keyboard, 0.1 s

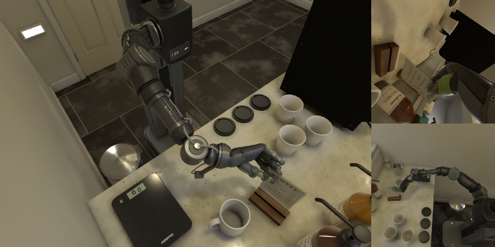R 195 571 247, 70 22 -68, 68 9 72, 0, tips 16 44 113, 24 60 112, 7 57 115, -11 55 111, -28 73 99. Camera 734, -4 80 60, 100 5 0

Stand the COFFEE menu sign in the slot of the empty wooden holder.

-
